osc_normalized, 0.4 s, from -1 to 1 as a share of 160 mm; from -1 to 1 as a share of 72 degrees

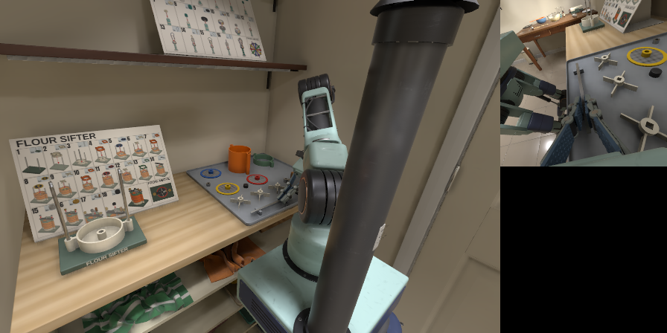R 345 -241 29, 1 81 -59, 100 -1 0, 7. Base. Camera -167 374 499, 70 -59 -40, -63 -78 6

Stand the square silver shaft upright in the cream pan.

[-0.001, -0.002, 0.018, 0.000, 0.000, 0.000, 1.00, 0.000, 0.000, 0.000]
